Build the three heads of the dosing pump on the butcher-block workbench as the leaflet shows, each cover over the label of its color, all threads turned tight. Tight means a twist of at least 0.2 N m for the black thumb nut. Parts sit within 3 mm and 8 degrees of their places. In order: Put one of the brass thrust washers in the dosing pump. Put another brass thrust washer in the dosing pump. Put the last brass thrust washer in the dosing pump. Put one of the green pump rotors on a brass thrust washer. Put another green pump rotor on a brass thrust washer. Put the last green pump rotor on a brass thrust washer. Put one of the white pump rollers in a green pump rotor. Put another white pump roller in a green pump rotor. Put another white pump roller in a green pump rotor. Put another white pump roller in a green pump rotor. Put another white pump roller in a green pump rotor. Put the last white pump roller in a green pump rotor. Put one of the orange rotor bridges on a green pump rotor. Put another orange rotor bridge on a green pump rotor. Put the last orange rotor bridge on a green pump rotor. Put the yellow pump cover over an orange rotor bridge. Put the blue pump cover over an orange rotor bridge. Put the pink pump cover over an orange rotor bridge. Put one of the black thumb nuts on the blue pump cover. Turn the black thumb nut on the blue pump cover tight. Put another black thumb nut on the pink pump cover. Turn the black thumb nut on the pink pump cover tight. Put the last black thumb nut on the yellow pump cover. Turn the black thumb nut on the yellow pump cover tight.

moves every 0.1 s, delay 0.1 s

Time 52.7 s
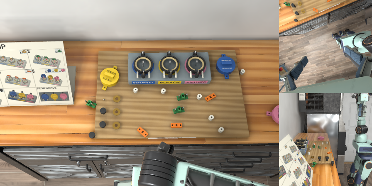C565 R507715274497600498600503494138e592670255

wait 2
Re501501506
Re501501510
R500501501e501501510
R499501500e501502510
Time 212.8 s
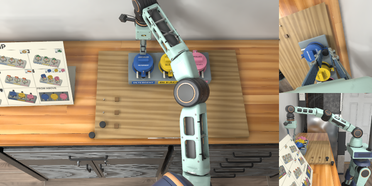C565 R508775429498600498513502599025e543718350

R501501499499555500500
R501501499499554500500
R501501499499554499500
R501501499499555499500e498500498
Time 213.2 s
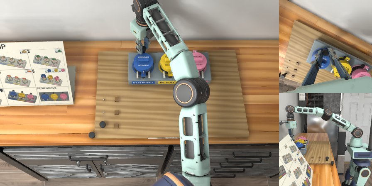C565 R508775429497600498582504557025e543716349

R501501499500555499500
R501501499500555500500
R501501499499555500500
R501501499499555499500
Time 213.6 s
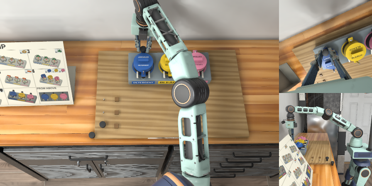C565 R508775429497600498597503477025e542715349

R501501499500554499500
R502501499500555499500
R502501499499555499500e498500498
R502501499499555499500
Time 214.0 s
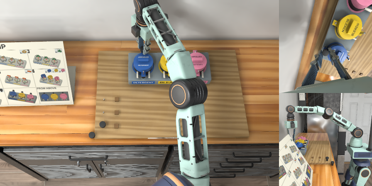C565 R508775429497600499548500413025e539713347

R502501499499555499500
R502501499499554499500
R502501499499554499500
R502500499499552499500
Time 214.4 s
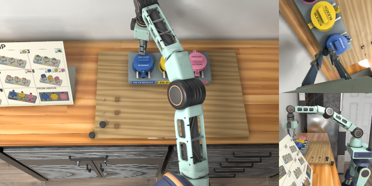C565 R508775429497600499468498405025e538712347

R502500499499540499500
R502500499499525499500
R503500499499519500500
R503500499499517500500e502501501
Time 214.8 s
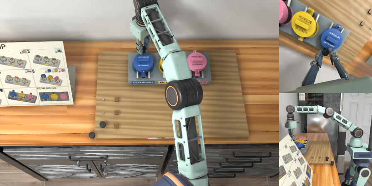C565 R507775429498600499424497435025e536711346

R503500499499517499500
R503501499499517499500e492500497
R503500499499512500500
hold
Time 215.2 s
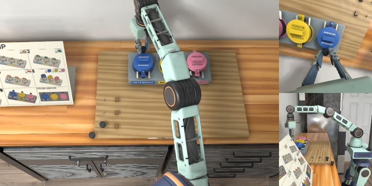C565 R507775429497600498410497456025e534711346

R503500499500501499500
hold
hold
R504500499499500499510
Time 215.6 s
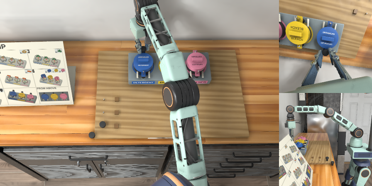C565 R507775429497600499409497458025e533711345

R504500499499496500500
R503500499500477500500
R500500500500457500500
R498500500500448500500
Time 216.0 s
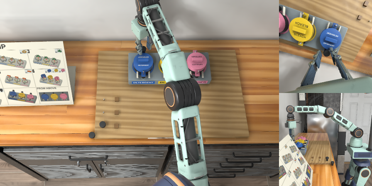C565 R509775429497600498422497438035e534711345

R499500500500447500500
R501500500501447500500
R500500500500447501500
R499500500500447501500
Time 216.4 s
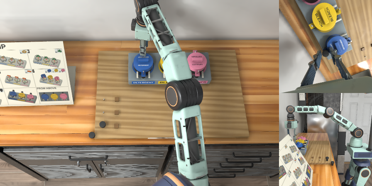C565 R508775429498600499491498400035e535711346

R500500500500447500500
R500500500500447500500
R499500500500447501500
R500500500500447501500
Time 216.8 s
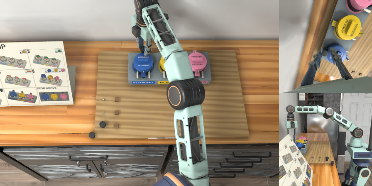C565 R508775429497600498566500425035e537712346

R500500500500447500500
R500501500500447500500
R499501500500447500500
R500500500500447500500e505505504
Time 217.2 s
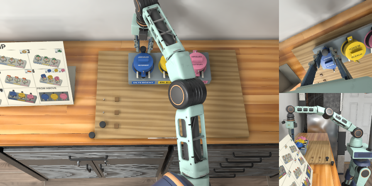C565 R508775429497600498600503496035e539713347

R500499500500447500500
R500500501500448500500
R499500500500447501500
R499500500500447500500
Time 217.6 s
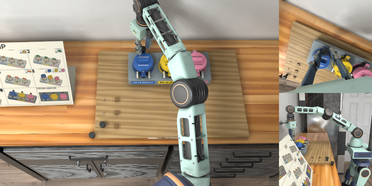C565 R508775429497600498572503569035e540715348

R500500500500447500500
R500500500500447500500
R500500500500447500500
R500500500500447500500
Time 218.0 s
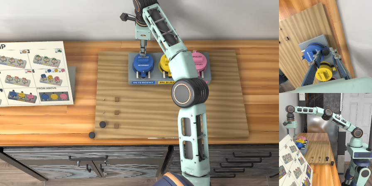C565 R508775429498600498499502600035e541716349

R499500500500447500500e504505503
R499500500500448500500
R500500500500448500500
R500500500500446500500
